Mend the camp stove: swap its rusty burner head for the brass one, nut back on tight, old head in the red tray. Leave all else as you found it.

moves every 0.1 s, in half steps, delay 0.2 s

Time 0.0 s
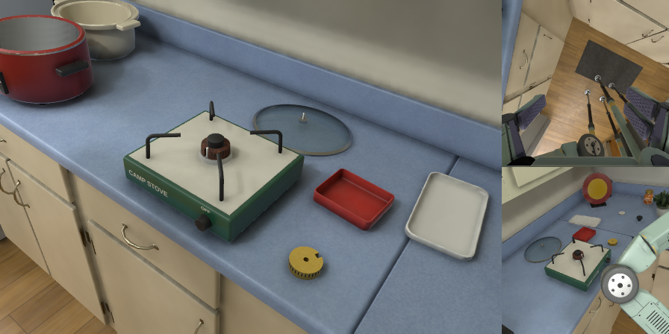C539 R415580318502600501478502402120e387562392

hold
B503498499
B512493498
B524485497
B536478495
B545473493
B551469492
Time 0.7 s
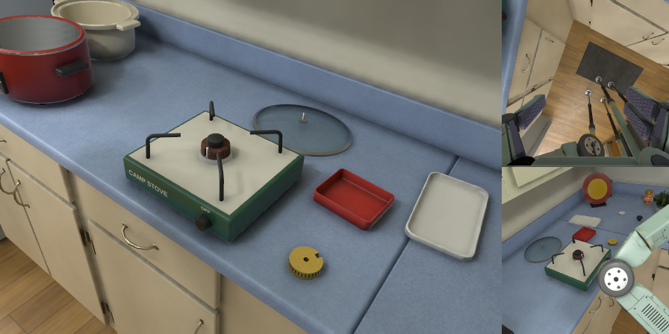C539 R422580320502600501478502403120e392562393

B555467492
B554467492
B551469492
B545473493
B535479495
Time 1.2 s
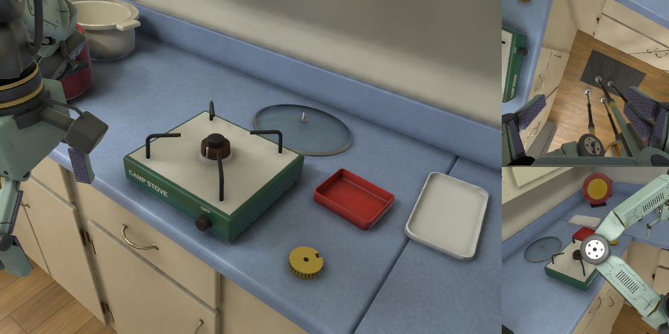C539 R453580328502600501475502403120e424562401

B525485496
B513492498
hold
hold
hold
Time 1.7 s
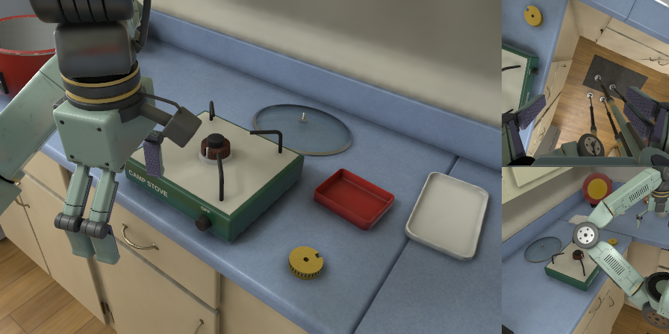C539 R470580331502600501473502404120e444562406

hold
hold
hold
R503500504500502500500
R516500518500516496500e490502511
R531498537502532492500e481506522
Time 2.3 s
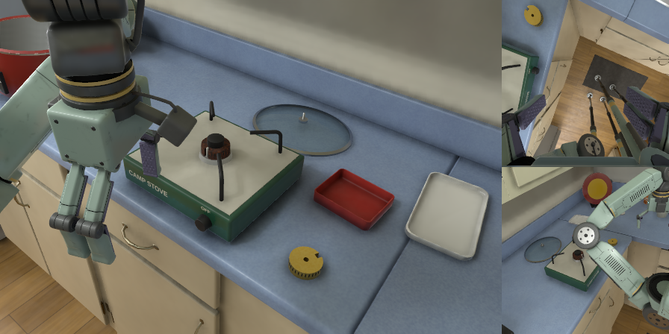C539 R469580331502600501473502404120e444562406

R545498554504548486500e475512530
R555498566505558485500e475518535
R556498570508562484500e474522536
R550498572509562485460e472522536
R540498576513562486460e466520535
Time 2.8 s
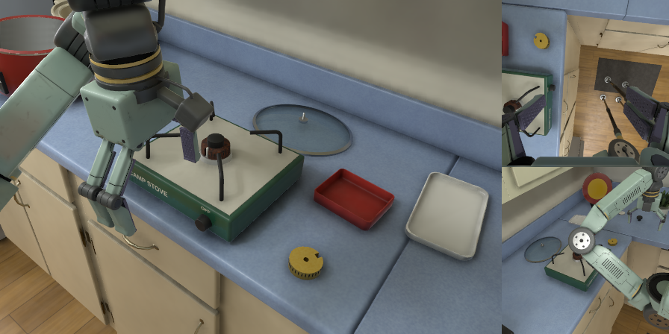C539 R478580342511599501444507417120e440565412

R529498580517562488460e462516535
R516498580519562491460e455514534
R506498582520562494460e449512534
R500502586521562499460e445512532
R494506592521564503460e442512530
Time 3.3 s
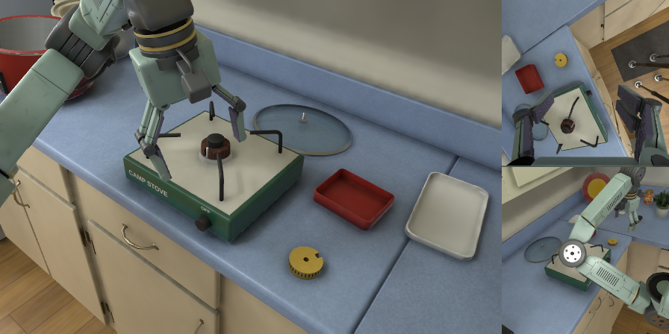C539 R487579362522597503410522462096e430570421

R494512592518562508468e443512527
R496518598516562514500e447510524
R498526598511562518500e451508519
R500532599508562521500e456504513
R501534598502562523500e464498507
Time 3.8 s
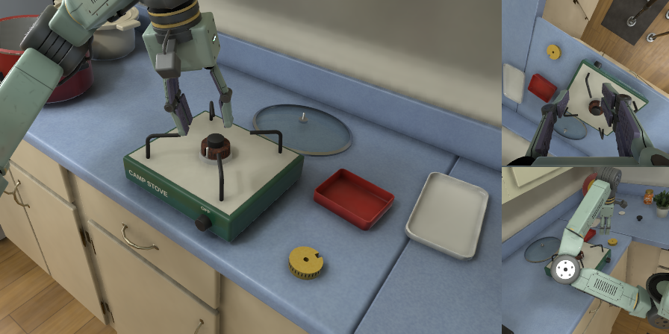C539 R486581386521598506404519519051e416573429

R500534595501560522500e473490501
R500530580498550519500e481488498
R500522557499536513500e491488496
R501510531499520506500e497490496
R500502509501506503500
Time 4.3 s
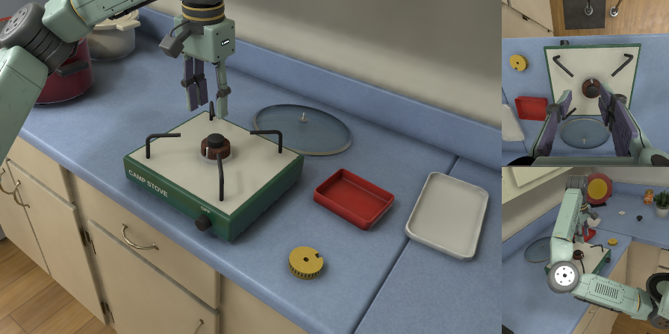C539 R486590410503600500424502565046e408573431

hold
hold
hold
R500500500
R502506501500506500500
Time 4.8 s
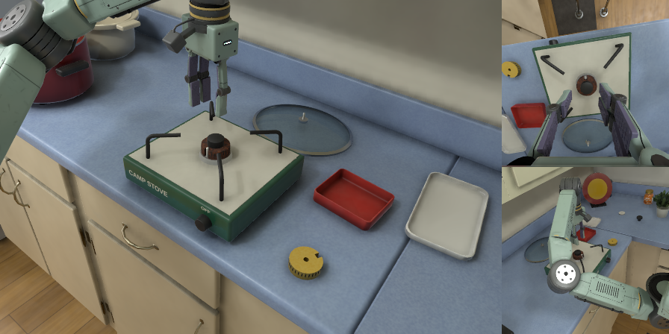C539 R486591414500600500430500572046e407572430

R503518504500514500500e498506504
R506530507500522500500e489502504
R506536511500528500500e489506506
R506542511500532500500e493520510
R506548511500532500500
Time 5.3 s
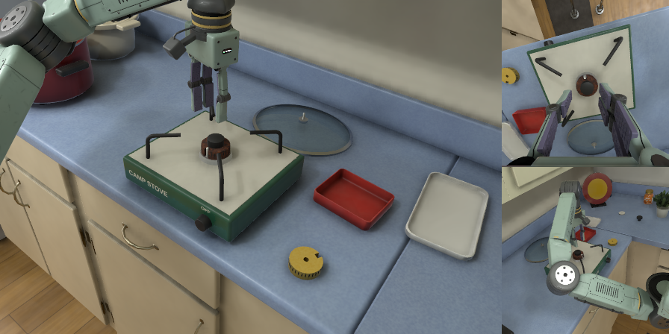C539 R487596415500600500439500579046e407573431

R505550509500526500500e492526512
R502546505500518500500e484506506
R501540503e484498501
R502532501e488500501
R502522501e492506503
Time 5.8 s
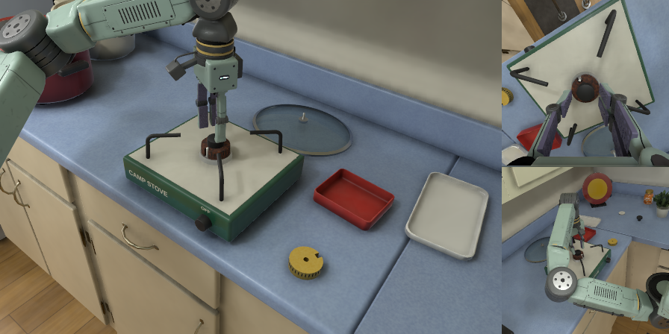C539 R488608418500600500459500591046e405577433

hold
R498502499
R500500500500502500500
R500500500500502500460
R500500500500500500460
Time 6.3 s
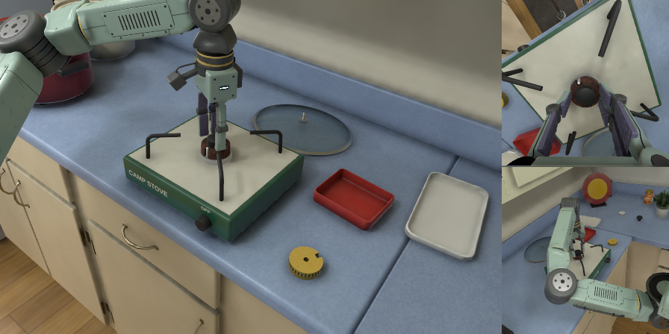C539 R488612418500600500459500591046e403578434

R500500500500500500460
R500500500500500500460
hold
hold
hold
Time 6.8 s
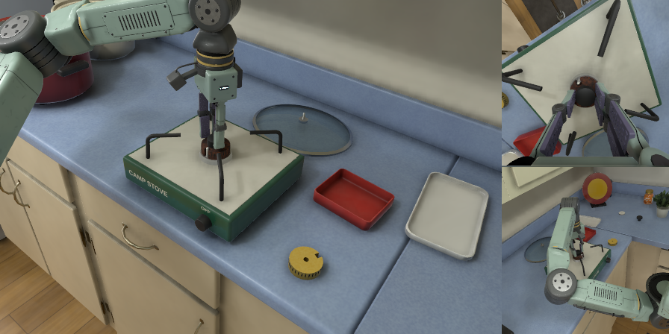C539 R488612418500600500459500591033e403578434

hold
R500500500500476500500
R500500500500432500500
R500500500500400500500
R500500500500390500500
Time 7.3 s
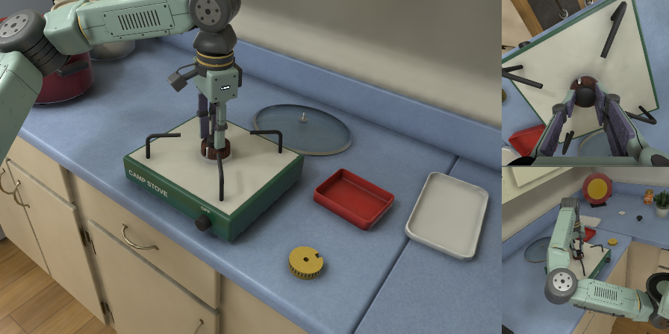C539 R488612418500600500448500585032e403577433

R499500502500386500500e491478491
R499500502500386500500e492486494
R499500502500386500500e498498499
R496500503500386500500e496496498
R496500503500388500500e497502501
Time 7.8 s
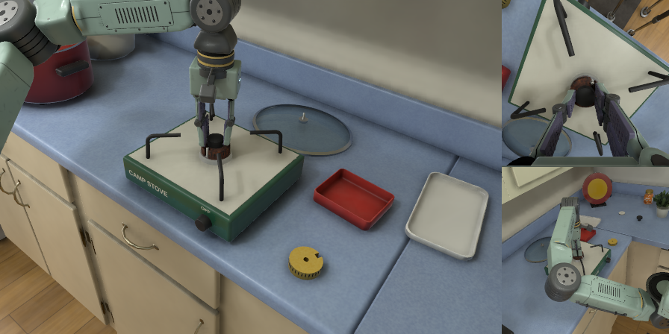C539 R488612417500600500400500502032e401571431

R496500503500388500500e496500500
R495500502500386500500e499504502
R495500502500384500500e496496498
R495500502499388502500e499502502
R493500501499386502500e499504502
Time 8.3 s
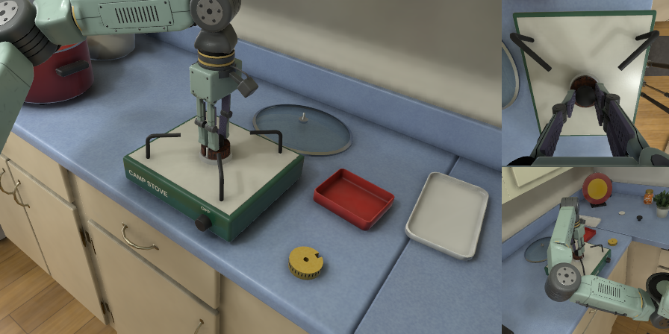C539 R489612418501600500446500416032e401571431

R494500499499386502500e501504503
R494500499499388502500e500500500
R494500499499386502500e500498500
R495500497499386502500e499496497
R495500497499386502500e499496497
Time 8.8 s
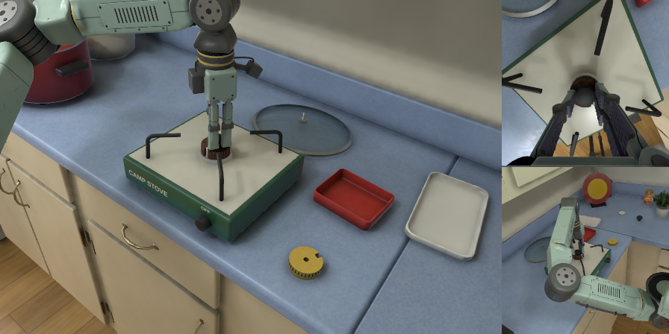C539 R489612418501600500544500410032e401571431

R495500497497386501500e503508504
R495500497497388501500e500500500
R495500496497388501500e502502501
R495500496499386502500e499496497
R497500496497386501500e502502501
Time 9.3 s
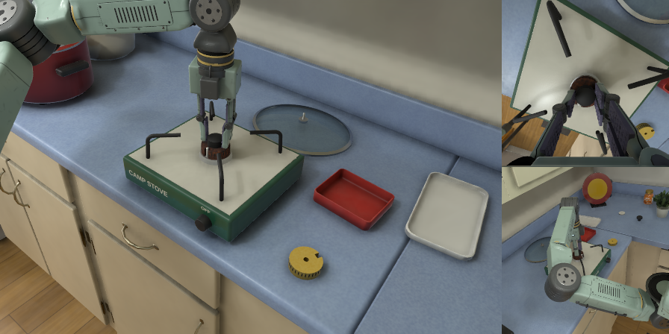C539 R488612418501600500600499491032e401570431

R497500496497386501500e498496499
R497500496500388500500
R497500496500412500500
R499500497499454502500
hold
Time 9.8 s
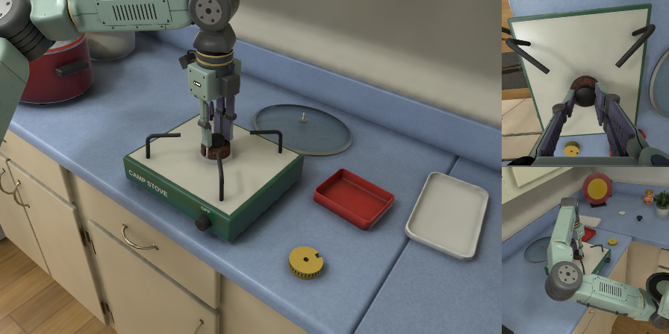C539 R488612418500600500561499579032e400568429

hold
R499500497500502500510
R499500497500502500509
hold
hold
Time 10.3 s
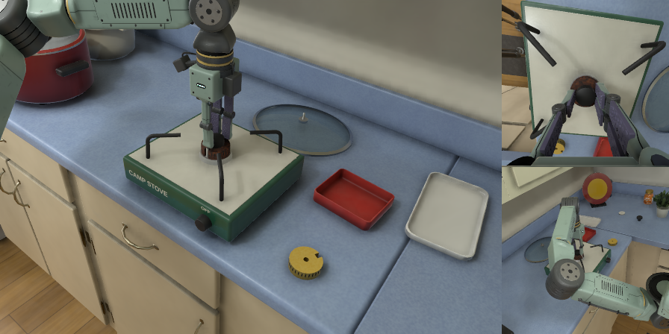C539 R488612418500600501551499586036e399566428

R500500500500508500500
R500500500500544500500e507524512
R500500500499584502500
R502500501499606502500
R500500500500610500500
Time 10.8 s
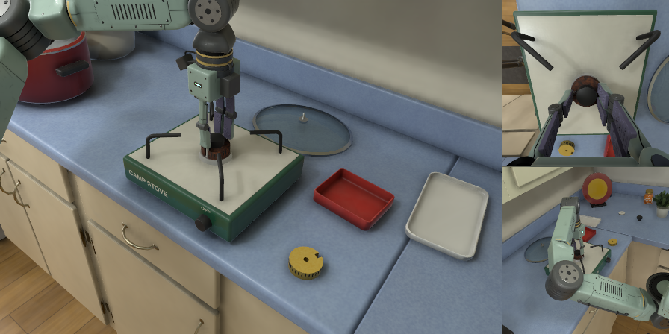C539 R488611418500600500568499573041e400567429

R500500500500610500500
R500502500500610500500
R500500500500612500500
R500500500500610500500e505512504
R500500500500608500500e502502501
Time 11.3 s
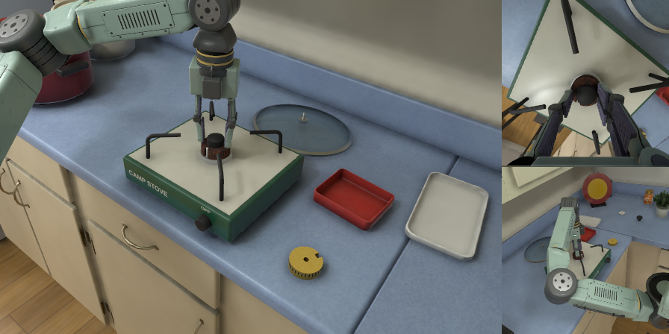C539 R488612418500600500598500483041e403577433

R500500500500610500500e497492496
R500502500500612500500
R500500500500612500500e498498499
R500500500500608500500
R500500500501610498500e498496499
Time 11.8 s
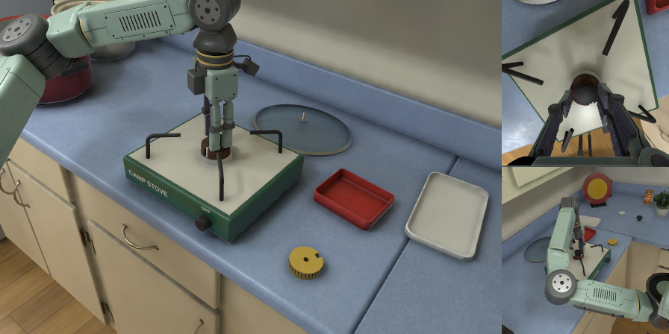C539 R488612418500600500539500408041e404579434

R500502500500612500500e500500500
R500500500500610500500e496492498
R500500500500608500500e498498499
R500500500500610500500e502504501
R500500500500610500500e500500500
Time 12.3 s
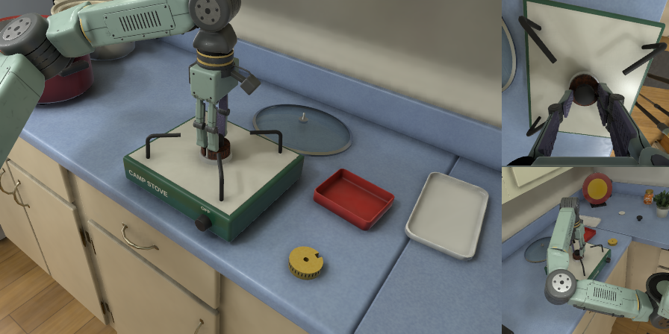C539 R488612418500600500444500417041e404579434

R500500500500610500500
R500500500500612500500e498498499
R500502500500612500500e500500500
R500500500500610500500e495492497
R501500498500610500500e500502500
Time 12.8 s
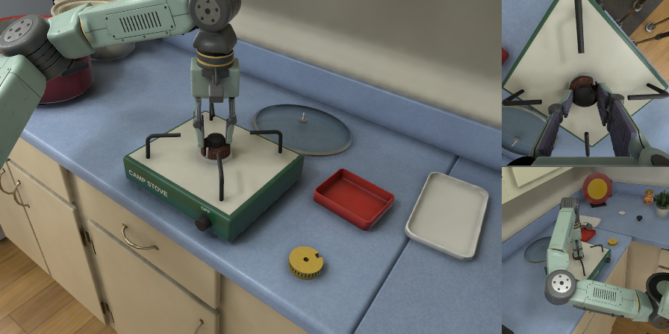C539 R488612418500600500400500502041e404580434

R500500500500610500500e498498499
R500500500500602500500e498498499
R500500500500568500500
R500500500
hold
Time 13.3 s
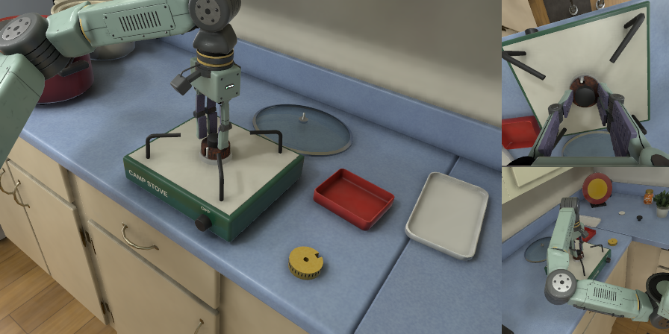C539 R488612418500600500443500582041e404579434

R500500500500500500460
hold
R500500500
hold
hold
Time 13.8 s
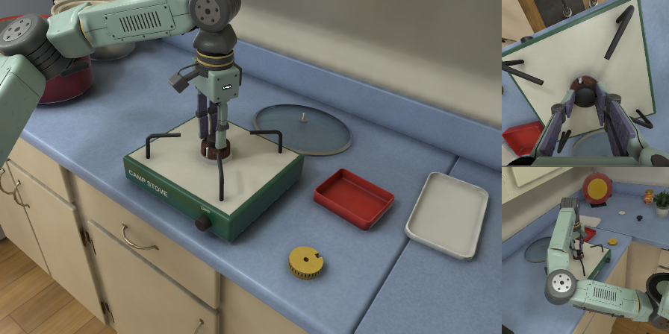C539 R488612418500600500447500585033e404579434

hold
R499500502500492500500
R499500502500456500500
R499500502500414500500
R499500502500392500500
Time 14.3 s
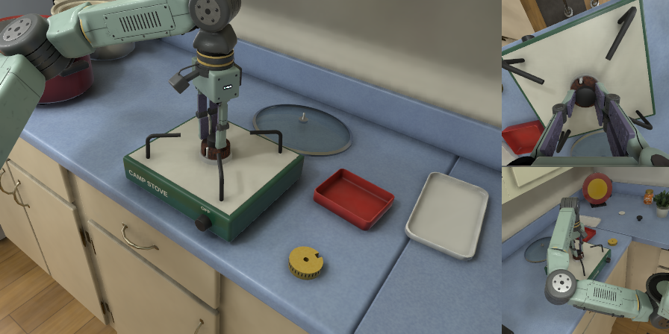C539 R488612418500600500443500582032e404579434

R499500502500388500500
R499500502500390500500
R497500501500386500500e493480492
R496500503500386500500e497500501
R496500503500388500500e499502502
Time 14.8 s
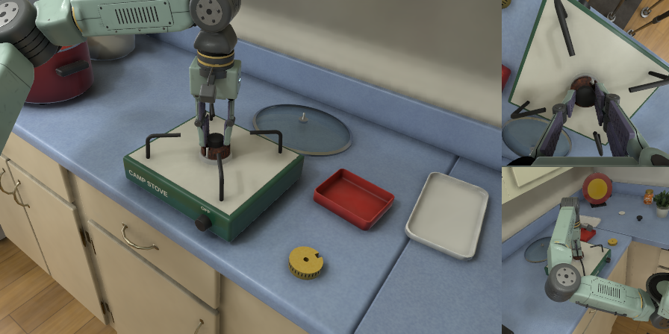C539 R488612417500600500400500502032e401571431

R495500502500388500500e499502502
R495500502500388500500e496496498
R495500502499388502500e498500499
R493500501499386502500e499496497
R494500499499386502500e500500500
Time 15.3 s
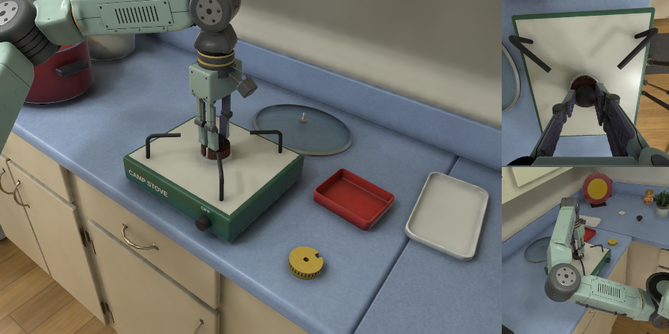C539 R489612418501600500444500417032e401571431

R494500499499390502500e498498499
R494500499499388502500e500500500
R494500499499386502500e498498499
R495500497497388501500e503508504
R495500497497388501500e498498499
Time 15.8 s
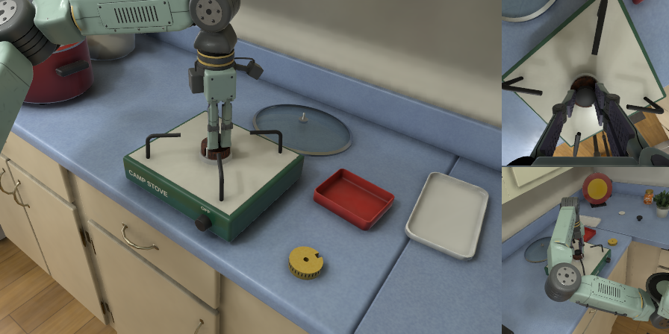C539 R489612418501600501539500408032e401570430

R495500497497388501500e499504502
R495500496497388501500e496498500
R495500496498388499500e498506504
R495500496498388499500e496496498
R497500496498388499500e499504502
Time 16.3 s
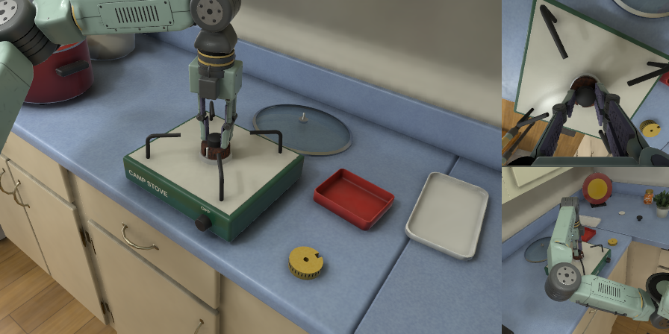C539 R488612418500600501598500483032e401570430

R497500496498390499500e496496498
R497500496498390499500
R499500497498396499500e495490496
R499500497500434500500e503508504
R499500497500472500500
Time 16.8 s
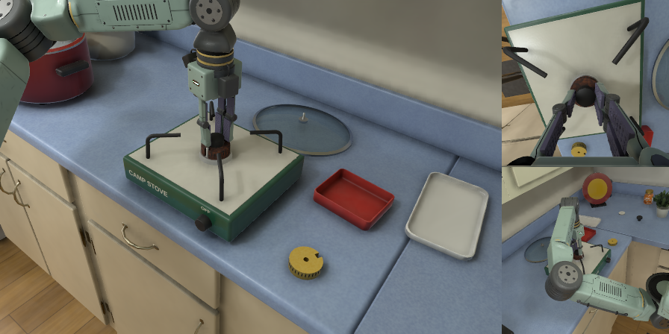C539 R488612418500600500568500573032e400568429

hold
hold
R499500497500500500510
R499500497500500500509
hold
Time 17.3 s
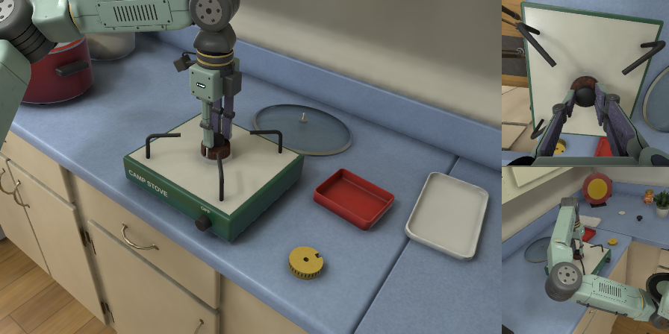C539 R488611418500600500552500586032e400569430

hold
R502500501500508500500
R502500501500544500500
R500500500500584500500
R500500500500604500500
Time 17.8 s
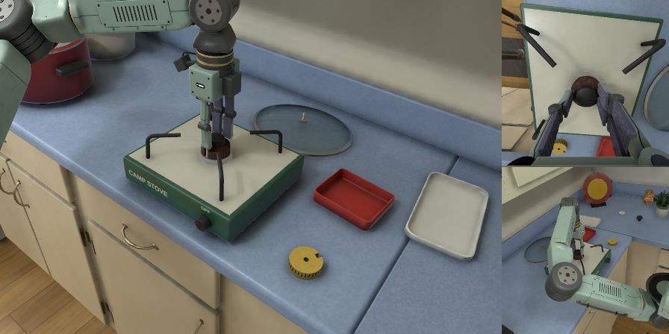C539 R488611418500600500556500583041e400569430

R500500500500610500500
R500500500500610500500e517542517
R500500500500610500500e509524509
R500502500500610500500e505508503
R500500500502608501500e502504501
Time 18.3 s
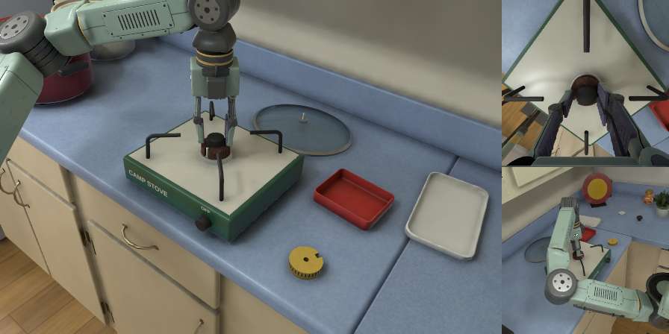C539 R488611418500600500600500502041e403578434

R500500500500610500500e500498500
R500502500500610500500e498498499
R500500500500608500500e496494498
R500500500500608500500
R500500500500610500500e498498499
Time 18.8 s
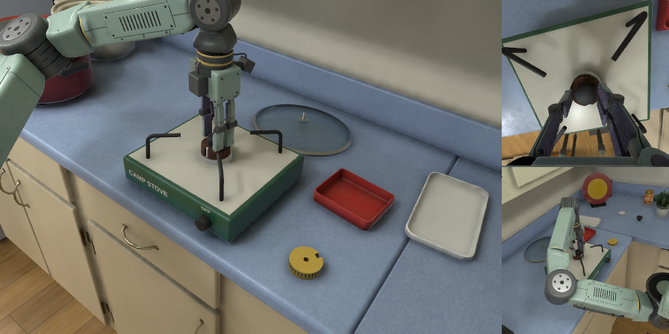C539 R488612418500600500557500418041e404579434

R500502500500612500500
R500500500501610498500e498498499
R500500500500610500500e496498500
R500500500500610500500e496492498
R500500500500608500500e500498500
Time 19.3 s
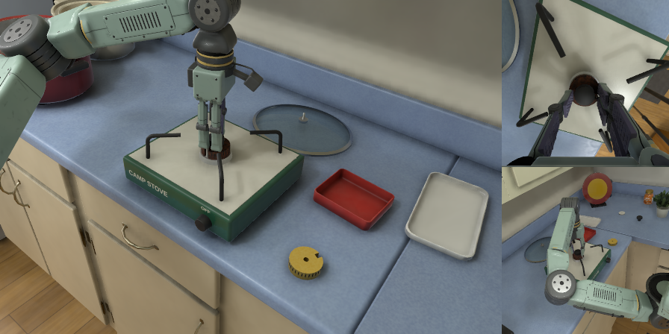C539 R488612418500600500461500408041e404580434

R500500500500612500500e502504501
R500500500500612500500e500500500
R500500500500612500500e500500500
R500500500500610500500e496494498
R500500500500610500500
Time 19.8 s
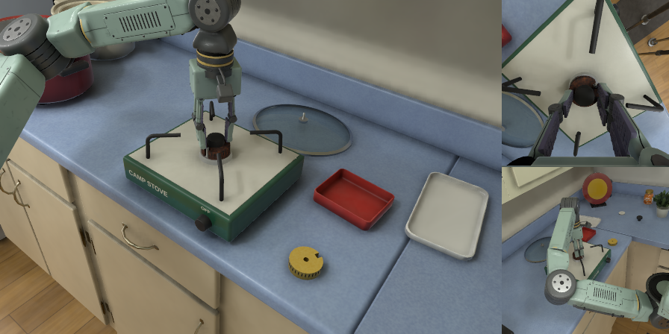C539 R488612418500600500402500482041e404579434

R500500500500610500500e498498499
R500500500500610500500
R500500500500602500500e500502500
R500500500500566500500
R500500500500524500500
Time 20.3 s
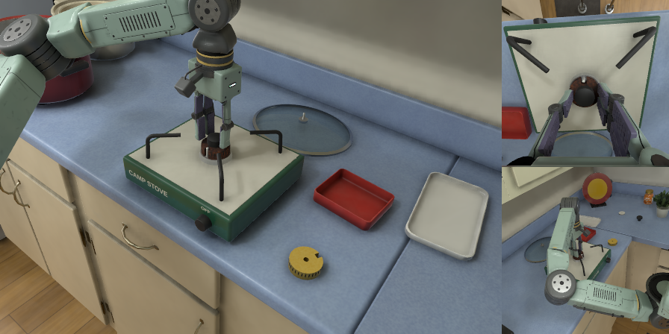C539 R488612418500600500431500573041e404580434

R500500500
R500500500500500500460
hold
hold
hold
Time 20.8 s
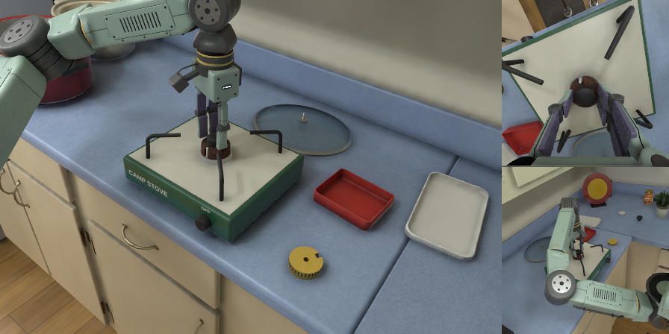C539 R488612418500600500447500585040e404580434

hold
hold
hold
hold
R500500500500492500500
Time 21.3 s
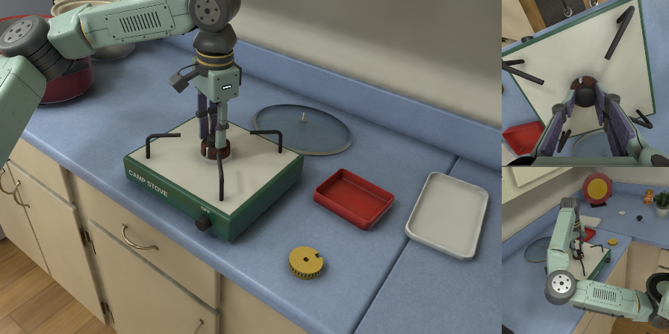C539 R488612418500600500447500585033e404580434

R500500500500456500500
R500500500500416500500e485466489
R499500502500396500500
R499500502500388500500
R499500502500390500500
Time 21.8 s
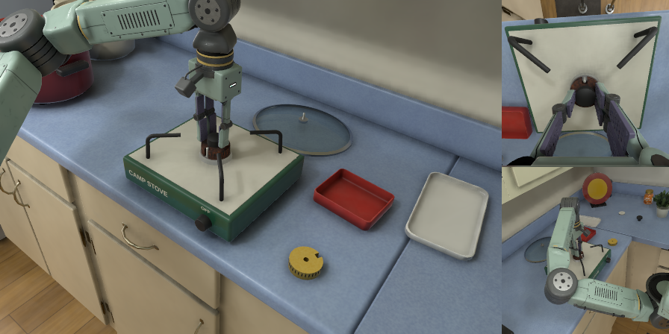C539 R488612418500600500418500557033e403577433

R499500502500390500500e494486493
R497500501500390500500e498496499
R496500503500388500500e499504502
R496500503500388500500e498496499
R495500502500390500500e497502501
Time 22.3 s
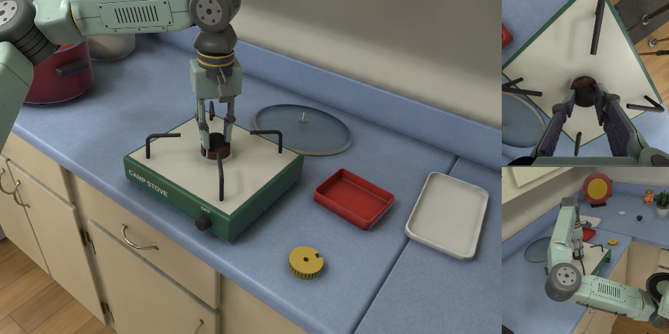C539 R488612417500600500408500462033e401571431

R495500502499390502500e501506503
R495500502499390502500e499504502
R494500499499390502500e499502502
R494500499499390502500e498496499
R494500499499390502500e500500500
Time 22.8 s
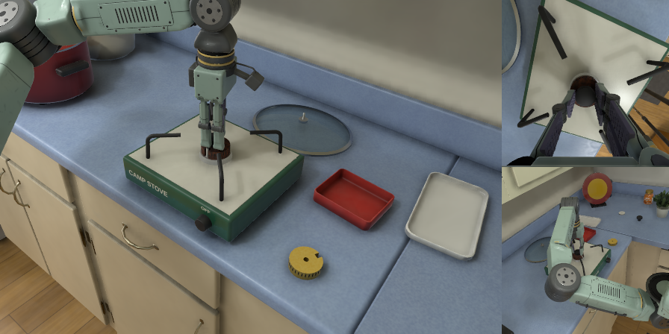C539 R489612418501600500482500402033e401571431

R494500499499388502500e499496497
R495500497499392502500e500500500
R496500498499392502500e501498498
R496500498499392502500e502502501
R496500498499390502500e500500500
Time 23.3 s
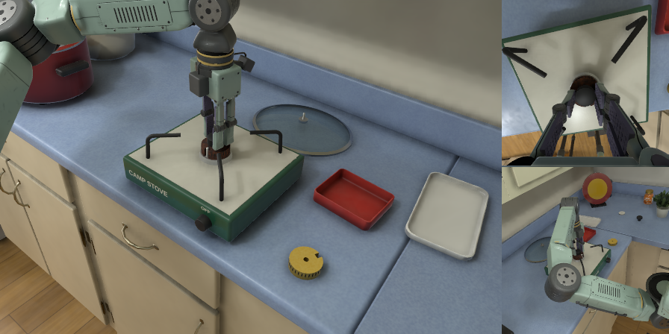C539 R488611418501600500572500431032e400571431

R496500498499390502500e503506504
R496500498497390501500e498498499
R496500498497390501500e499504502
R496500498499388502500e499494497
R497500496500390500500
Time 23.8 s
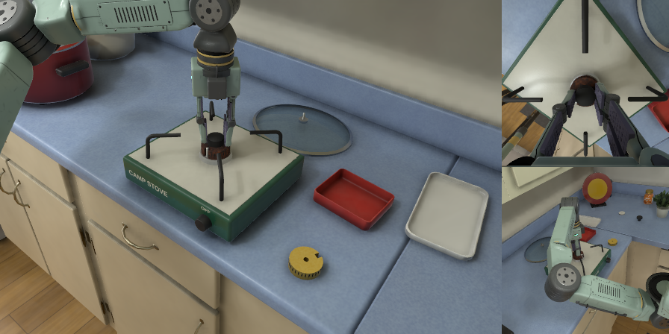C539 R488611418500600500597500523032e401570431

R497500496500396500500e493476488
R498500499499434502500
R498500499499474502500
hold
hold
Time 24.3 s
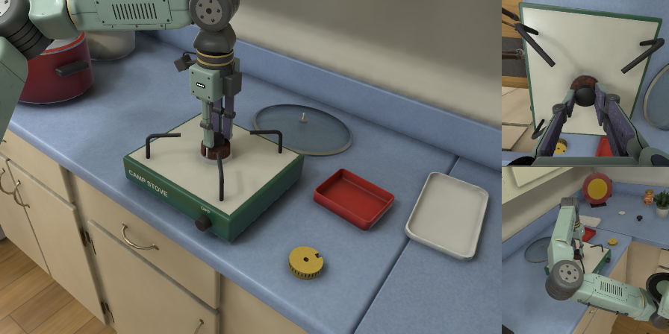C539 R488611418500600500552500585032e400567429

R498500499500502500510
R498500499500502500509
hold
hold
R501500498499508502500
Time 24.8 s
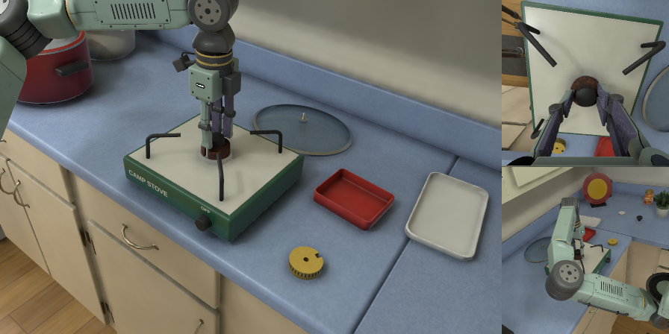C539 R488611418501600500551499586041e399567429

R500500500499544502500e508522511
R500500500500584500500
R500500500500606500500
R501500498500608500500
R500500500500610500500
